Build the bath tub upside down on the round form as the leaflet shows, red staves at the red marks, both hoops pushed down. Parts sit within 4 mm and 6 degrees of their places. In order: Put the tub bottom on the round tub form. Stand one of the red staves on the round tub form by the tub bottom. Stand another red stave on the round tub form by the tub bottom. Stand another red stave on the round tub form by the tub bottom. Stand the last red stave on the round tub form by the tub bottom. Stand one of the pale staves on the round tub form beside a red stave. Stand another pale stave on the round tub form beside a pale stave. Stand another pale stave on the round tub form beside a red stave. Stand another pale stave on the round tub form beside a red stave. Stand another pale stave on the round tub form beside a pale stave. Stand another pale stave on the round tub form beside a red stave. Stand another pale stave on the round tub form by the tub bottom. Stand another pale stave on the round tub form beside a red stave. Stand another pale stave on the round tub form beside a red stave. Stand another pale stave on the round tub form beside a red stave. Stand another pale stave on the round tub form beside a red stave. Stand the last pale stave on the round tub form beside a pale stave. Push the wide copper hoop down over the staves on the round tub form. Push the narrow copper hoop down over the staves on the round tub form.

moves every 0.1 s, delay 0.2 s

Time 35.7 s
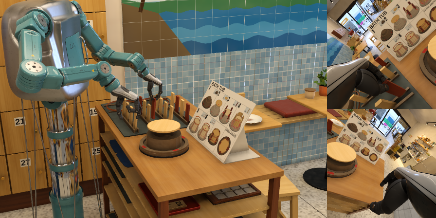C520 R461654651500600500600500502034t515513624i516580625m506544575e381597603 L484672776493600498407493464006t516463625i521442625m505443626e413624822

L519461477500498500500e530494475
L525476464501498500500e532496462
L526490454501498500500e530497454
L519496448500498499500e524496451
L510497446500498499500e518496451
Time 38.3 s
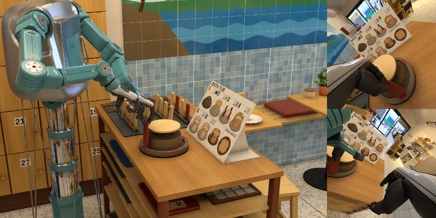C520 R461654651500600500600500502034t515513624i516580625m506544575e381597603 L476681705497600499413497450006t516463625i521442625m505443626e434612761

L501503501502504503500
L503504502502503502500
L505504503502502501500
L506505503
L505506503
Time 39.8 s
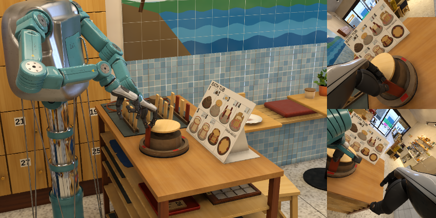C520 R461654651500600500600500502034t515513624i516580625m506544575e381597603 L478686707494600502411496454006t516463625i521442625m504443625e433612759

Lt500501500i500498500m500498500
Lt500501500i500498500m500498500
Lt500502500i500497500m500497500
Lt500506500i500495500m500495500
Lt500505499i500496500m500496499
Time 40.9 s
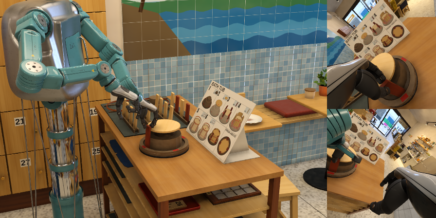C520 R461654651500600500600500502034t515513624i516580625m506544575e381597603 L478686707494600502411496454021t515471625i521436625m504436625e433612759

L508476515500501500500
L515478529t500501500
L521487541500501500500e518495543
L524495547500502500500
L525499550
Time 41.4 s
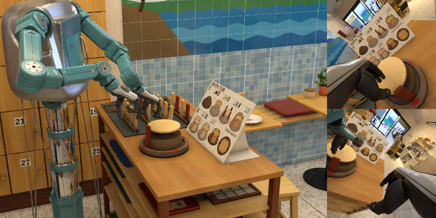C520 R461654651500600500600500502034t515513624i516580625m506544575e381597602 L482676715495600502411496455030t515476625i521431625m504431625e438611769

L525500550500501500500
L525500550500501500500
L525500549499502500500e504491539
L524500550
L523500551500501500500
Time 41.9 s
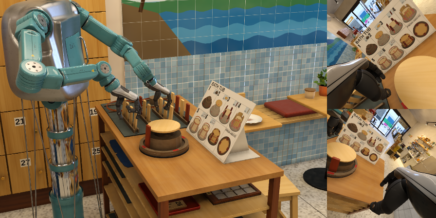C520 R461654651500600500600500502034t515513624i516580625m506544575e381597602 L496676741495600502410496458030t515476625i521431625m504431625e443609792

L521500552500501499500
L519500552499502499500
L517500553e495489533
L516500553500501500500e494488530
L515500554500502500500e492489529
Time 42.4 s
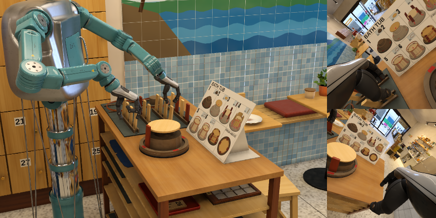C520 R461654651500600500600500502034t515513624i516580625m506544575e381597603 L507676769495600500408496460030t515476625i521431625m504431625e442604811

L513500554e491491527
L511500555500501499500e490491526
L510500555499501499500e490491523
L508500555499502499500e490491521
L507500555
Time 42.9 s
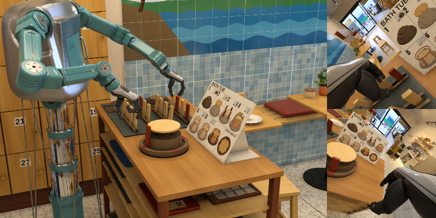C520 R461654651500600500600500502034t515513624i516580625m506544575e381597602 L514676798496600500407496463030t515476625i521431625m504431625e438599826

L506503554500501500500
L505506551500501500500
L503514536
L501520519500501499500
L501515506
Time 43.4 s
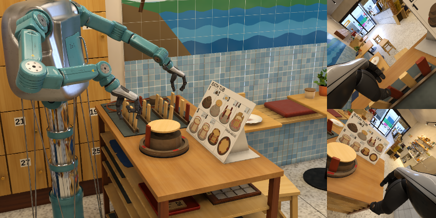C520 R461654651500600500600500502034t515513624i516580625m506544575e381597603 L518677826496600500406496465030t515476625i521431625m504431625e433595834

L501506502500500500500
L500502500
hold
hold
L499506499t500494500i500505500m500505500
L499512499500499500500
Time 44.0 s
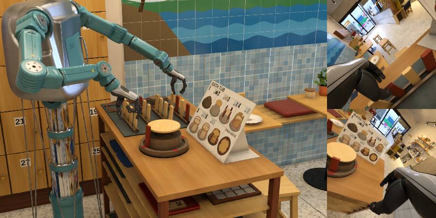C520 R461654651500600500600500502034t515513624i516580625m506544575e381597603 L518683829496600499406496466030t515476625i521431625m504431625e434598832

L499515499t500494500i500505500m500505500
L500514500t500495500i500505500m500505500
L500509500t500495500i500505500m500505500
L500503500t500495500i500505500m500505500
Lt500495500i500505500m500505500
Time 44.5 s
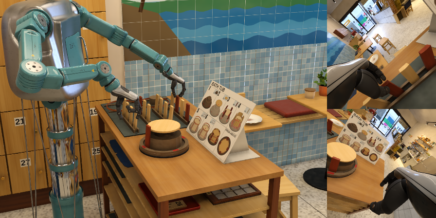C520 R461654651500600500600500501034t515513624i516580625m506544575e381597603 L518688828496600499406496465017t515469625i521437625m504437625e435601828

Lt500495500i500505500m500505500
Lt500497499i500502499m500501499
Lt500491497i500505498m500502499
L500499500t501486495i500507497m500503498
L500491500t501485495i500509497m500505498
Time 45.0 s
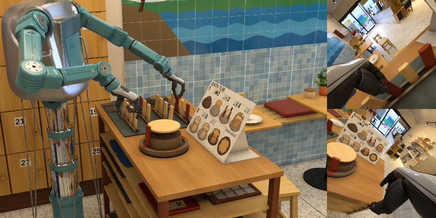C520 R461654651500600500600500502034t515513624i516580625m506544575e381597603 L518689828497600499406496465008t515465625i521442626m504442626e435602827

L500480500t501485494i499510496m500506497
L500467501500505500500t501485495e494479524
L500456500500511500500e492472529
L497450497500516500500e489470530
L494450492500518500500
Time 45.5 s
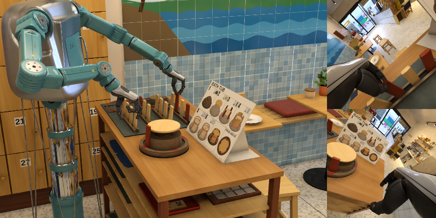C520 R461654651500600500600500502034t515513624i516580625m506544575e381597603 L518681828497600499406497467006t515463624i521443625m504442625e433597833

L487456482500519500500
L481464471499519501500
L476477463499519501500
L472489458500519501500
L471497455500519501500
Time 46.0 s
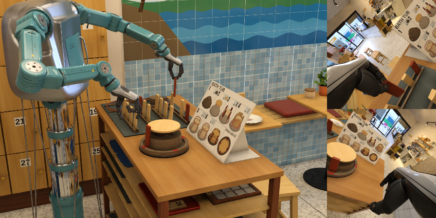C520 R461654651500600500600500502034t515513624i516580625m506544575e381597603 L513658821497600501400497498006t515463624i521443625m504442625e426584847

L472501454499519501500
L473503454499519501500e501500499
L475505453500519500500e505502496
L477506452500519500500
L479509452499519501500
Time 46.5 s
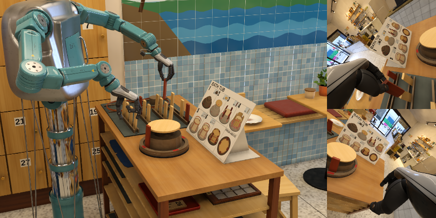C520 R461654651500600500600500502034t515513624i516580625m506544575e381597603 L498655798497600502405497532006t515463624i521443625m504442625e423583849

L482510452499519501500
L484513452500519500500
L486515451500518500500
L489516451500518500500e521512473
L492518451500519500500
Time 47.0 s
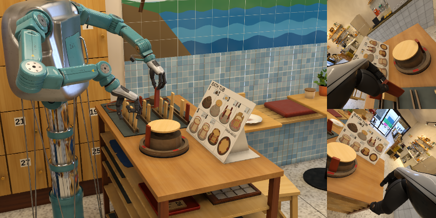C520 R461654651500600500600500501034t515513624i516580625m506544575e381597602 L488660772498600503422497563006t515463624i521443625m504442625e429588842

L495519452499518500500
L497524455499515501500
L499527460500511500500
L500527473
L500524486
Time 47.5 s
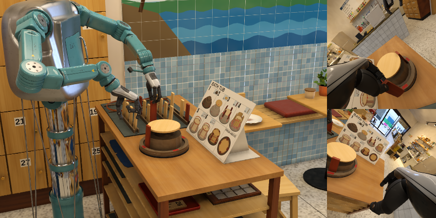C520 R461654651500600500600500501034t515513624i516580625m506544575e381597603 L484671747498600503446496584006t515463624i521443625m504442625e440595825

L501515496
L500506499
hold
L500500500
hold
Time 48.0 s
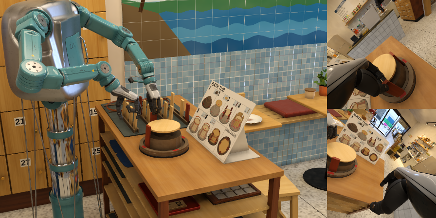C520 R461654651500600500600500502034t515513624i516580625m506544575e381597603 L484681739499600503450496587006t515463624i521443625m504442625e442601816

hold
L502502497501502501500
L503504494501503501500
L504505492
L503505494
L502505495
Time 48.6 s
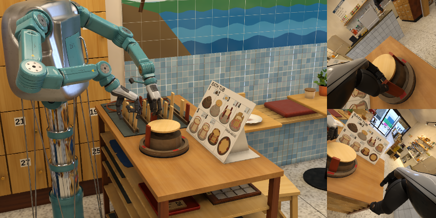C520 R461654651500600500600500501034t515513624i516580625m506544575e381597603 L484681738498600504452495588006t515463624i521443625m504442625e443601814

L502506497
L501507499
L500507499
L500505500
L500503500
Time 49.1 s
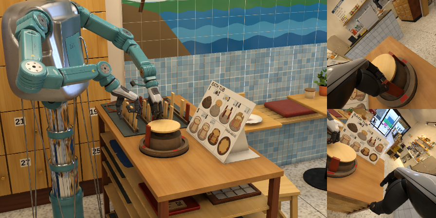C520 R461654651500600500600500501034t515513624i516580625m506544575e381597603 L485684736498600504453495588006t515463624i521443625m504442625e443603810

hold
hold
hold
Lt501492498i500505499m501503499
Lt500501500i500501500m500501500
Li500499500m500499500
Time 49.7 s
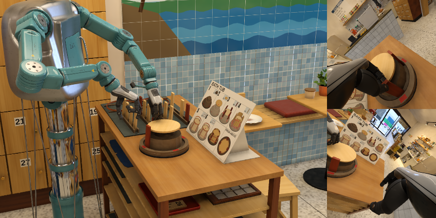C520 R461654651500600500600500502034t515513624i516580625m506544575e381597603 L485686736498600504453495588006t515463624i521443625m504442625e443604810

Lt500501500i500498500m500498500
Lt500501500i500497500m500497500
Lt500502500i500497500m500497500
Lt500505500i500495500m500496500
Li500497500
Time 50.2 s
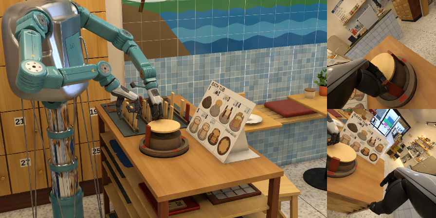C520 R461654651500600500600500502034t515513624i516580625m506544575e381597603 L485686736498600504453495588011t515466625i521440626m504440625e443603810

Li500498500
Lm500499500
hold
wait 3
L500492500
L500481500500499500500e503490508
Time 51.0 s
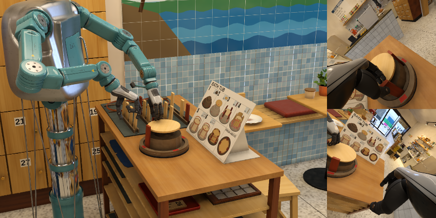C520 R461654651500600500600500502034t515513624i516580625m506544575e381597603 L486686736498600504453495588020t515471625i521436626m504436625e443603810

L501468503499493499500e502486517
L500462509499486499500
L501464523499481500500
L502471537499479500500
L503478545499479499500
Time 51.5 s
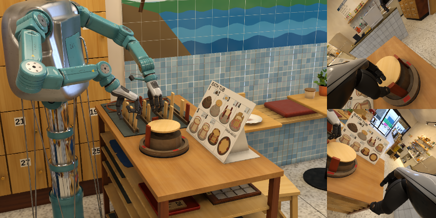C520 R461654651500600500600500502034t515513624i516580625m506544575e381597602 L486674737499600503444497583020t515471625i521436626m504436625e443599816

L503483547499479499500
L503487548499479500500
L503489549500479500500
L503492548500480499500
L502495545500481499500e481490522
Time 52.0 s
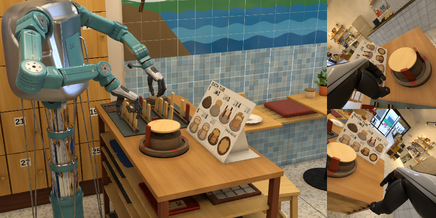C520 R461654651500600500600500502034t515513624i516580625m506544575e381597602 L487662760499600500417499555020t515471625i521436626m504436625e433595835

L502498536500485499500e486490516
L502499525500489500500
L501500512
hold
L500500500
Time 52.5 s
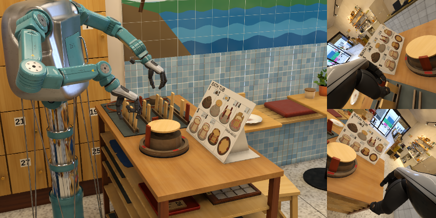C520 R461653651500600500600500502034t515513624i516580625m506544575e381597603 L488660781500600500404500527020t515471625i521436626m504436625e424591845

hold
B500500501
L500500500 B500502510
B500505526
B501508543
B501510555
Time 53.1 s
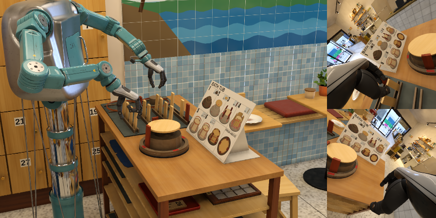C520 R462654652500600500600500503034t515513624i516580625m506544575e383597603 L488660783500600500403500525020t515471625i521436626m504436625e423590846

B501510561
B501510560
B500509552
B500507538
B500504520
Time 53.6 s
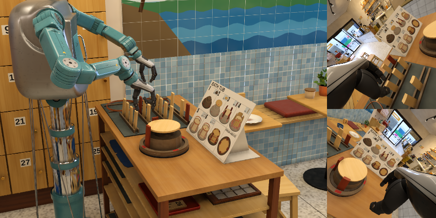C520 R477654681500600500597500525034t515513624i516580625m506544575e409597614 L474660814500600500400500503020t515471625i521436626m504436625e399590860

B501502510
B501502517
B502505534
B503508550
B504510559
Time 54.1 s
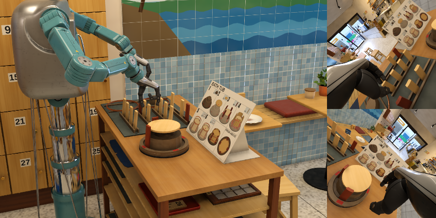C520 R482654692500600500594500534034t515513624i516580625m506544575e421597621 L466660825500600500400500494020t515471625i521436626m504436625e386590865

B504511561
B504510556
B503507546
B502505531
B501502514
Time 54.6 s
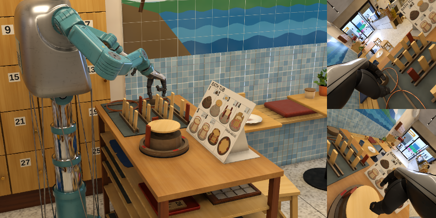C520 R489654724500600500585500553034t515513624i516580625m506544575e445597640 L446660850500600500404500473020t515471625i521436626m504436625e360590871

B501501511
B503503524
B505506543
B506508556
B507509561
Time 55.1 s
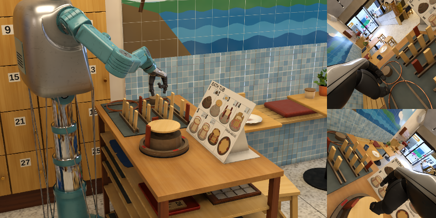C520 R491654736500600500580500560034t515513624i516580625m506544575e454597649 L436659858500600500407500464020t515471625i521436626m504436625e348590872

B507509559
B505508551
B504505537
B502502519
hold
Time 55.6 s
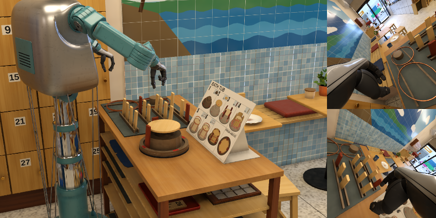C520 R490654769500600500565500576034t515513624i516580625m506544575e473597675 L411660875500600500416500445020t515471625i521436626m504436625e322590870

hold
hold
hold
hold
hold
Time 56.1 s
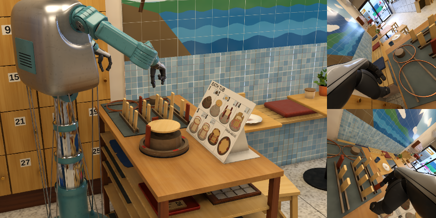C520 R490654771500600500564500577034t515513624i516580625m506544575e476597679 L409660876500600500417500444020t515471625i521436626m504436625e318590869

hold
R500501500 L500501500
R500506500e497511500 L500506500e497515496
R500514500e494525499 L500514500e495531492
R499522500e492534499 L499523499e495540491
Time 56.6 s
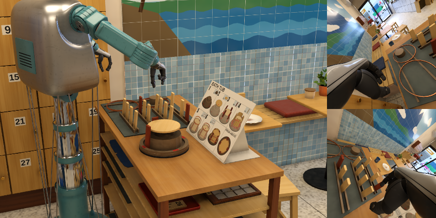C520 R490654771500600500564500577034t515513624i516580625m506544575e476597679 L409660876500600500417500444020t515471625i521436626m504436625e318590869

R500526500e492535500 L500526500e496541490
R500527500e492534500 L500526501e497540490
R500523500e493532500 L500523500e498537491
R500516500e495529500 L500516500e498534493
Re496520500 Le498525493
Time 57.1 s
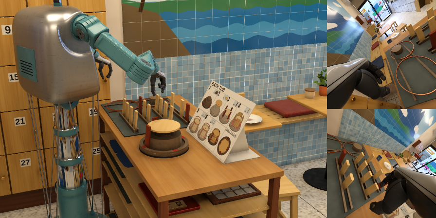C520 R490666771500600500564500577034t515513624i516580625m506544575e472613679 L409672876500600500417500444020t515471625i521436626m504436625e316610864

hold
hold
hold
hold
hold
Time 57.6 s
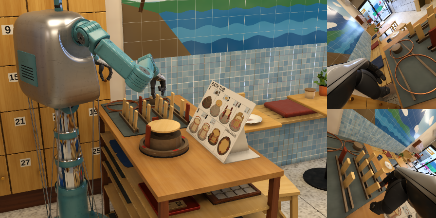C520 R490669771500600500564500577034t515513624i516580625m506544575e470621679 L409675876500600500417500444020t515471625i521436626m504436625e315620861

Rt500498501i500504501m500500504
Rt500491501i502512501m499504520
Rt500483500i504516500m498527542
Rt500481499i505520498m498552543
Rt501488499m499551526
Rt500492498m500532507
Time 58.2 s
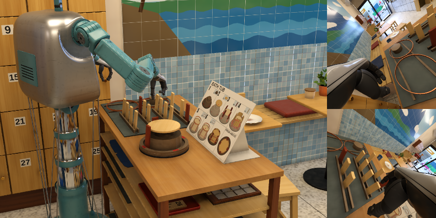C520 R490669771500600500564500577061t515500625i518595626m505557610e470622679 L409675876500600500417500444020t515471625i521436626m504436625e315620861

Rt500495499m500515500
Rm500509500
hold
hold
hold
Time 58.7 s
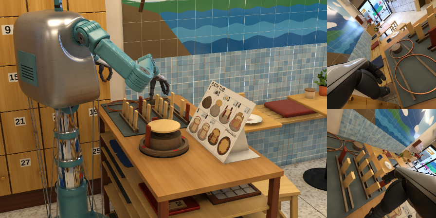C520 R490669771500600500564500577096t515488623i521606624m504605625e470622679 L409675876500600500417500444020t515471625i521436626m504436625e315620861

Re492511501
Re483522503
Re478527506
Re477527508
Re476527510
Re476525512
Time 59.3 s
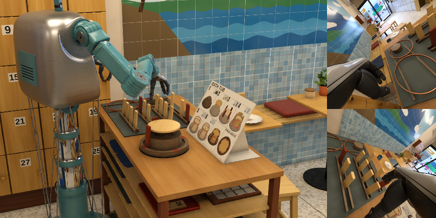C520 R490669771500600500564500577096t515488623i521606624m504606626e465629680 L409675876500600500417500444020t515471625i521436626m504436625e315620861

hold
hold
R501500501t500503501
R508500504500503500500t500511501i500494501m500494499
R516500509500506500500t500516501i500489501m500488500
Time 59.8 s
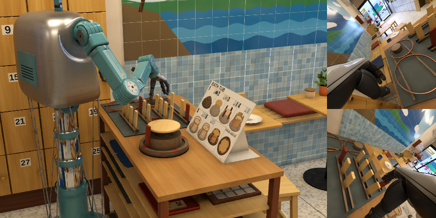C520 R490669771500600500564500577096t515488623i521606624m504606626e456638684 L409675876500600500417500444020t515471625i521436626m504436625e315620861

R527501517500509500500t500513500i500488500m500488500
R536503522499513500500t500511500i500488500m500487500
R542505525499515501500t500512500i500488500m500488500
R544506526499515501500t500514500i500487500m500488500
R544508525500516500500t500512500i500488500m500488500
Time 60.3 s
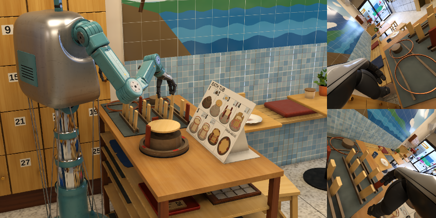C520 R501670777499600499573501568071t515505624i521591625m504592625e459640695 L409675876500600500417500444020t515471625i521436626m504436625e315620861

R543510525500516500500t500510500i500488500m500488500
R541515524500515500500t500499500i500497500m500495500
R536519521500514499500t500502500i500497500
R523522513500511499500t499500500i500498500m500498500
R510522506500507499500t500504500i500495500m500495500
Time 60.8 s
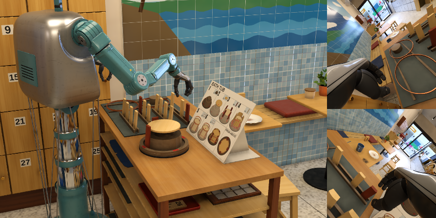C520 R524675791496600499589504545038t515521625i521573625m504574625e465637719 L409675876500600500417500444020t515471625i521436626m504436625e315620861

R503516501t500501500i500499500m500498500
R501507500t501505499i500497499m500499499
Rt500502500i500499500m500498500
Rt500503500i500498500m500498500
Rt500505499i500496500m500498500
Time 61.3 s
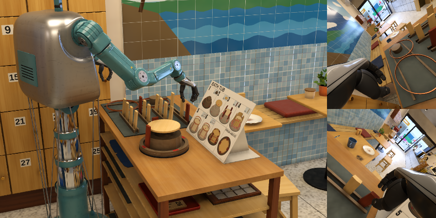C520 R530684794497600499594503535033t515523624i521570625m504571625e465636727 L409675876500600500417500444020t515471625i521436626m504436625e315620861

Rt500499500i501500500
R500501500500501500500t500501500i500499500m500498500
R501505499t500502500i500496500m500496500
R501510499t500504500i500496500m500496500
R500513500i500496500m500496500
